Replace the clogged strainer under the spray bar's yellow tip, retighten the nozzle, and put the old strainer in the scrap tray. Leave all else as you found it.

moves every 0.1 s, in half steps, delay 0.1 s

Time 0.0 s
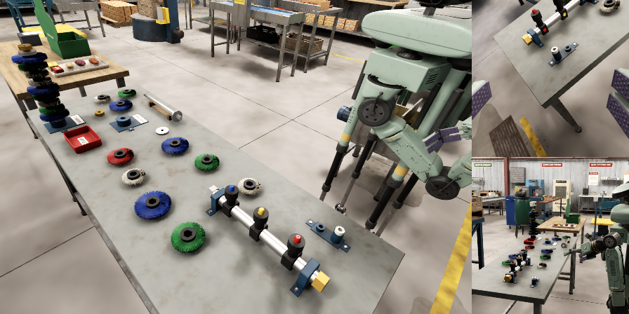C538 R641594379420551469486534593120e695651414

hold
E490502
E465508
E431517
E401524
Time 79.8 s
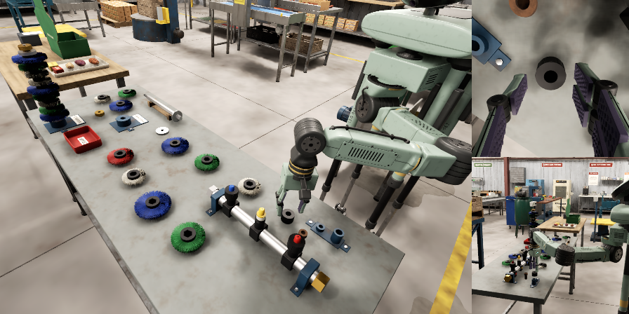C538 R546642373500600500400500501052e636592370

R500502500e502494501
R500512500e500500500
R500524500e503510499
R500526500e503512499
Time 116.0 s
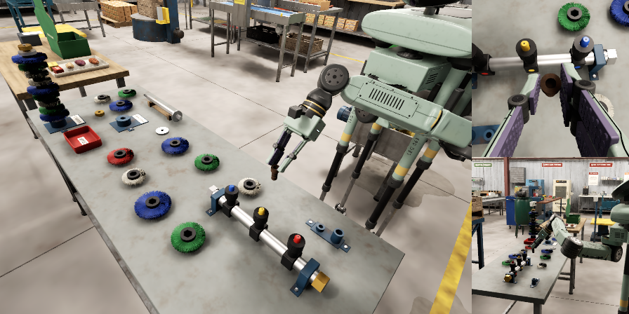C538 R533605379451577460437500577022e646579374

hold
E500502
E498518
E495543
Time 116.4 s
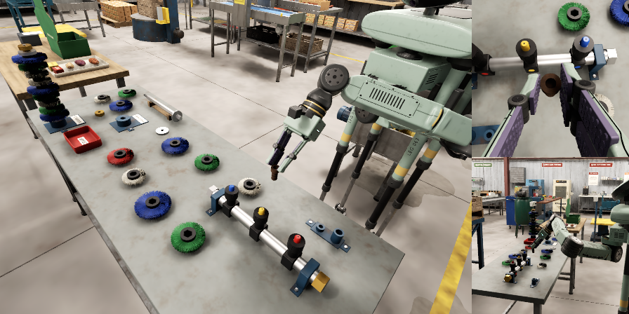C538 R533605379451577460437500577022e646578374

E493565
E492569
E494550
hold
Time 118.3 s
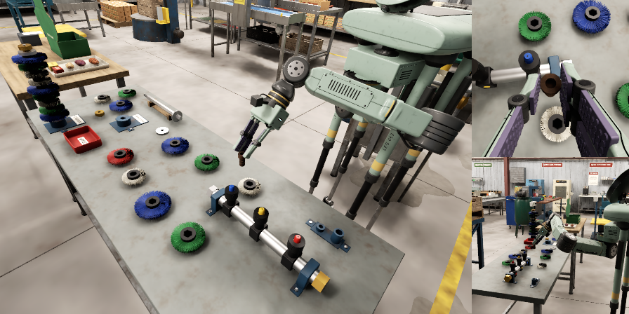C538 R505606398448577464443500582022e614578385

B535459471
B536458469
B537456468
B537456469
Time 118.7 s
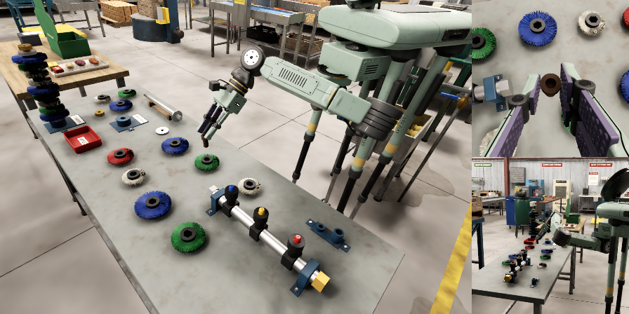C538 R479606418445577468450500586022e590578396

B538455468
B537457469
B535459470
B534460471
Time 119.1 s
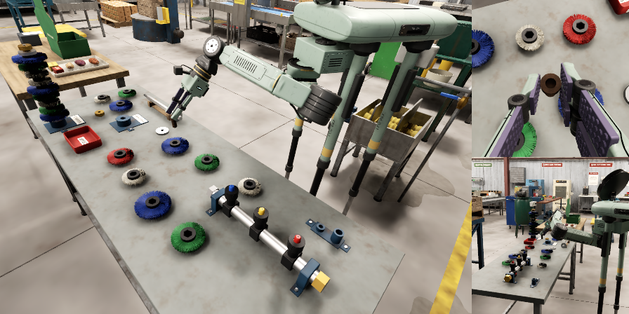C538 R446606450442577474459500591022e551578418

B531464474
B529467476
B526470479
B522474482
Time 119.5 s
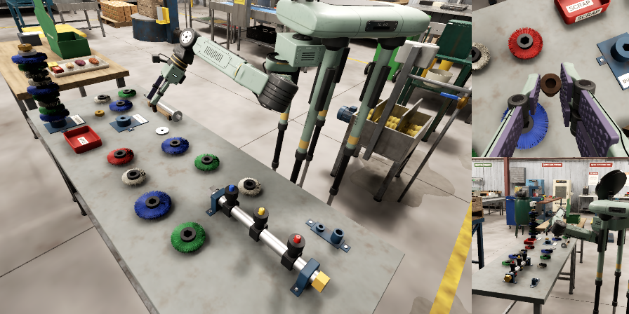C538 R425606475440577479466500594022e528578434

B517479485
B513485488
B509490492
B505495496
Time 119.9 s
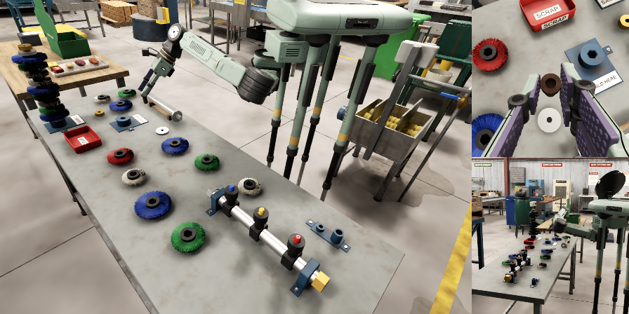C538 R414606489440577481470500595022e517578443

hold
hold
hold
hold
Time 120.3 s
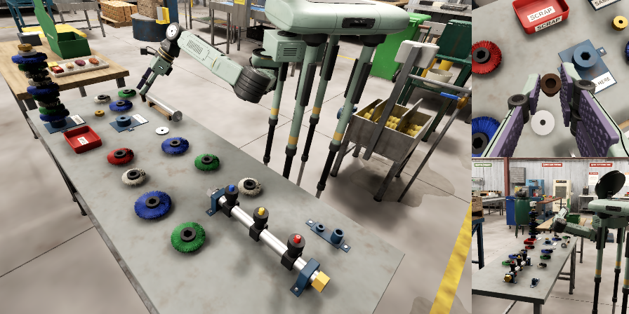C538 R413606490439577481470500596022e516578443

R484506493
R465512486
R443520477500500502500
R428526469498498504500
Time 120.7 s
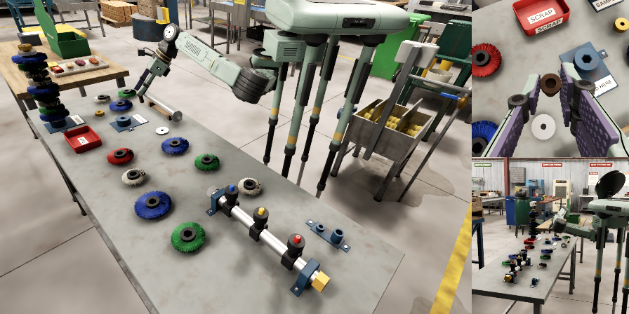C538 R408607488440578482471500596022e513580443

R418530464498498504500e458516510
R414530464498500504500e457516512
R410530462498500504500e451522514
R410530462498498506500e449528516
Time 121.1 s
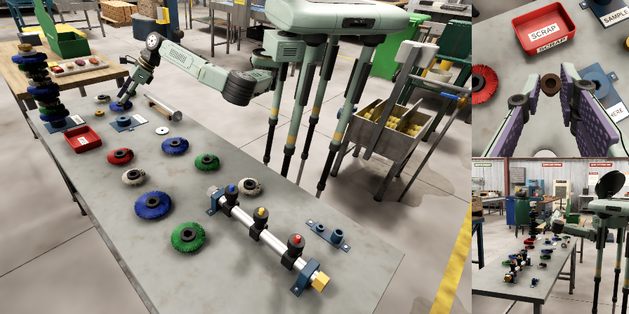C538 R391614481438576480470500595022e503584446

R408532462e447526521
R410532462498498504500e449524522
R418532464498498506500e453524522
R422534468e455524524
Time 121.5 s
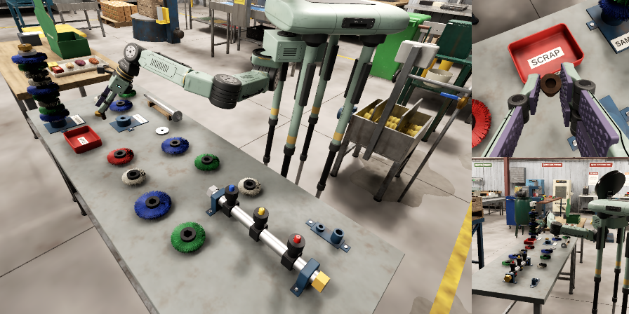C538 R374620473437575479469500595022e494588450

R433534471
R447532479
R463528484
R473526487498500502500
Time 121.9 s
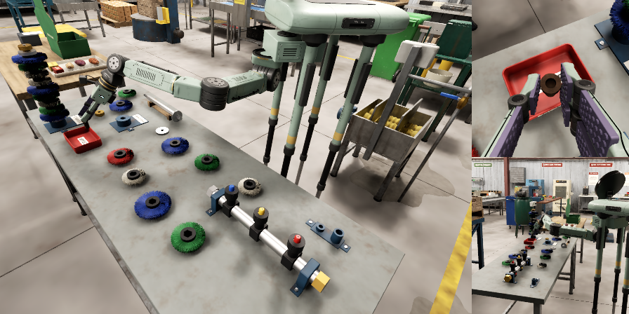C538 R359628467436574479468500595022e483594456

R484514493
R494504498
hold
hold
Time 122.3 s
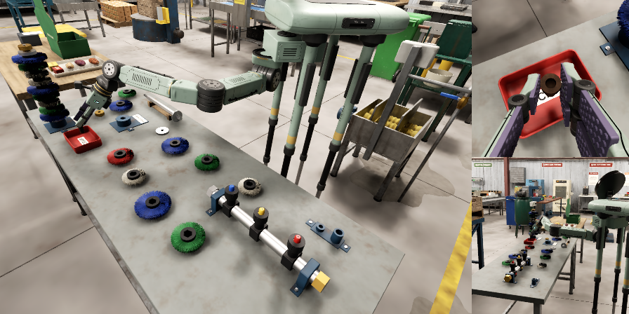C538 R356630466436573478468500595022e482595457

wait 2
R500502500
R500508500
R500510500
R500512500
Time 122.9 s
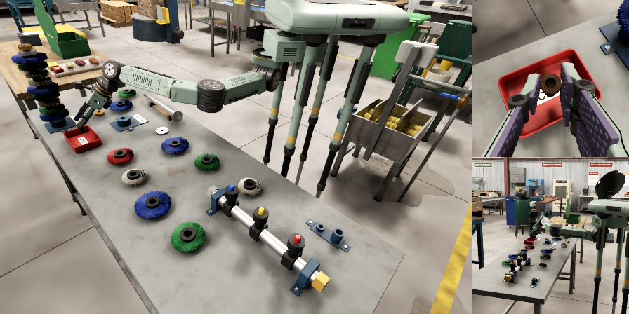C538 R356631466436573478468500595022e482596457

R500512500
R500512500
R500510500
R500510500
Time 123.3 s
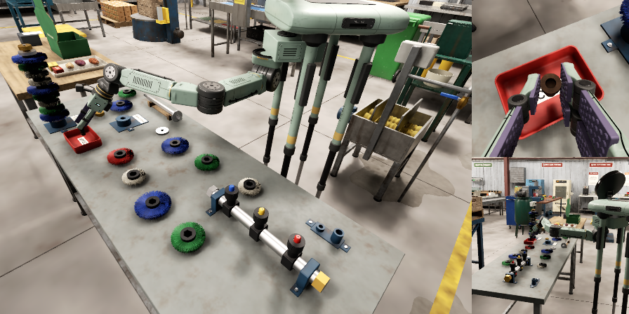C538 R356634466435573478468500595022e482598456

R500510500
R500510500
R500512500
R500512500
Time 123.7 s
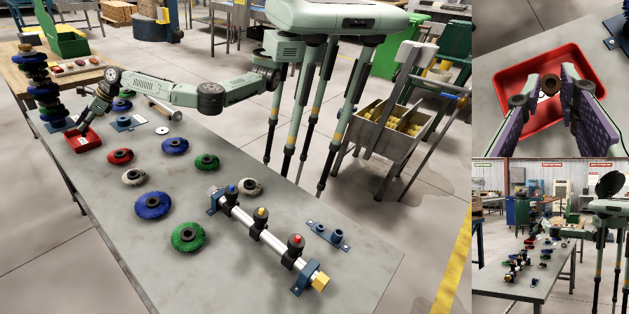C538 R356636466435573478468500595022e482599456

R500512500
R500510500
R500510500
R500510500
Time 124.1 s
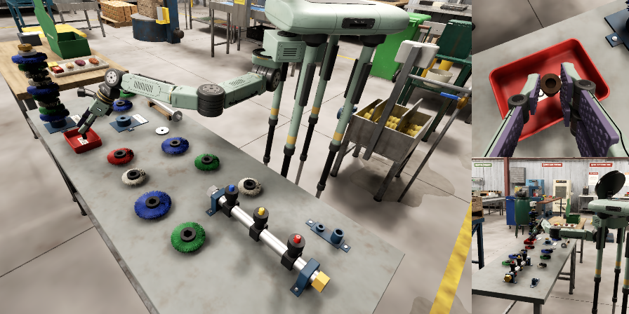C538 R356638466436573478468500595022e482600456

R500510500
R500510500
R500512500
R500512500
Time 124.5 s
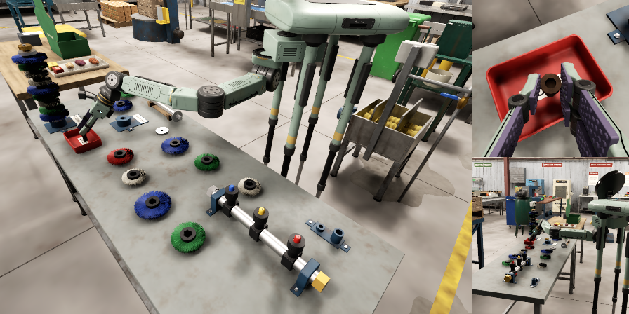C538 R356641466435573478468500595022e482601456

R500510500
R500500500
hold
hold
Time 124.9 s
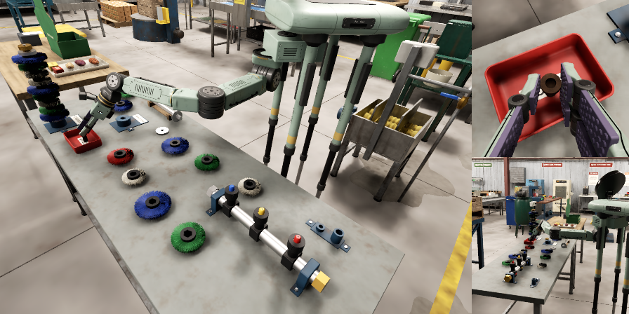C538 R356641466435573478468500595022e483602456

hold
hold
hold
R500500500500500500512
hold
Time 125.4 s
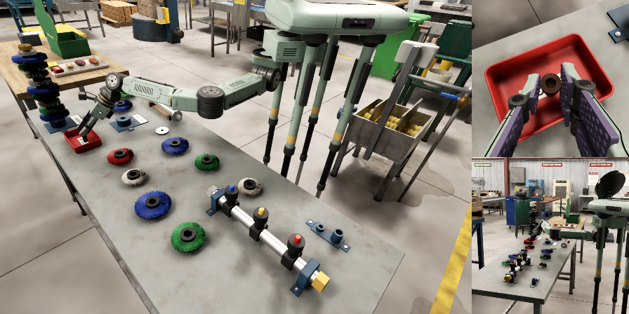C538 R356641466435573478468500595022e482602456

hold
hold
hold
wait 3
R500484500
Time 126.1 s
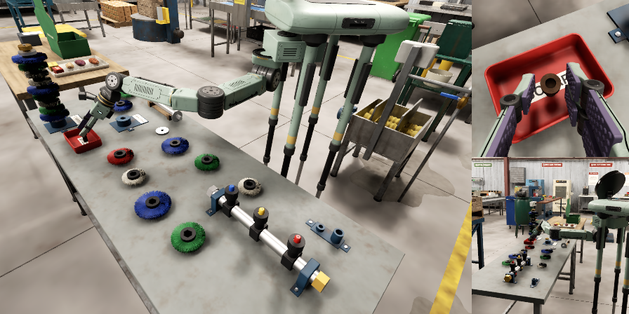C538 R356641466435573478468500595034e482602456

R502466500
R504450500
R508444502500500500540
R520442507500500500540
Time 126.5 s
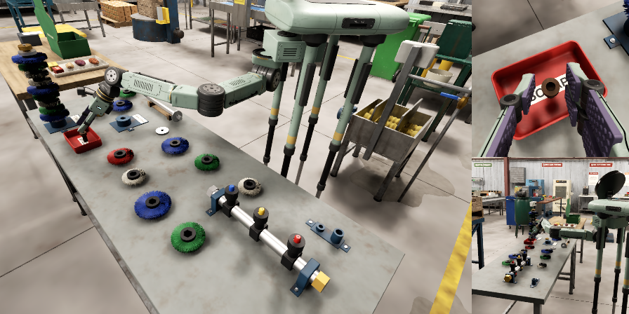C538 R356635466435573478468500595034e483599456

R533438512500500500540
R551436518500500500540e535460480
R563436521
R565438521
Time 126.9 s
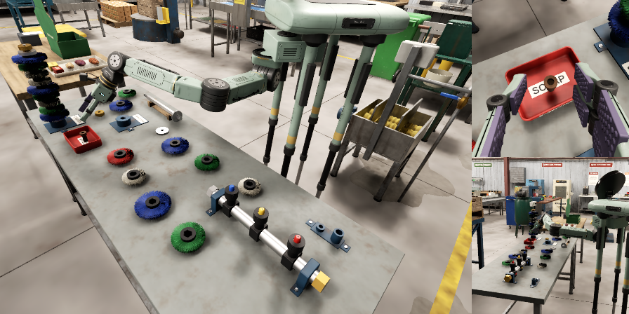C538 R365620469435573478468500595061e490590452

R557448519
R543460516
R531472511
R514486505
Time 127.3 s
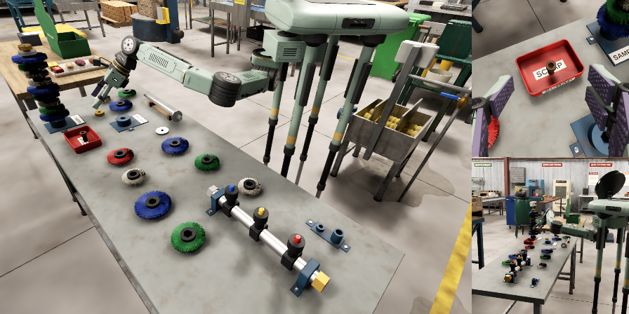C538 R376610473435573478468500595080e496585449

hold
hold
hold
hold
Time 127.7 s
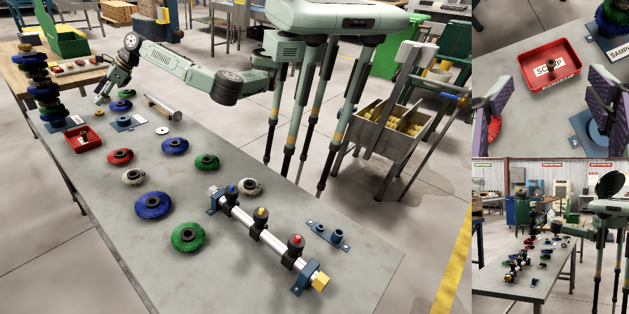C538 R377608473435573478468500595080e496585449

hold
hold
hold
hold
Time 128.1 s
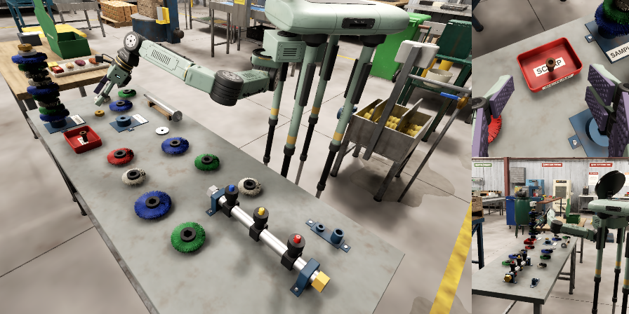C538 R377608473435573478468500595080e496585449

hold
hold
hold
hold
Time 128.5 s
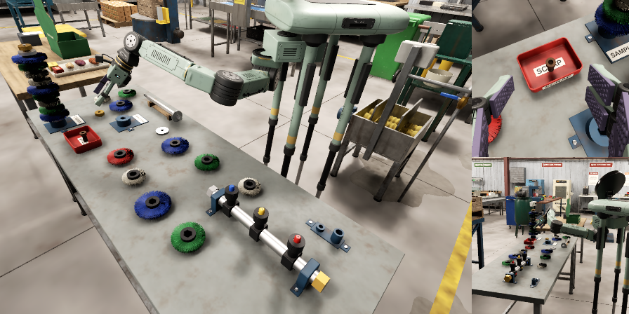C538 R377609473435573478468500595080e496585449

done
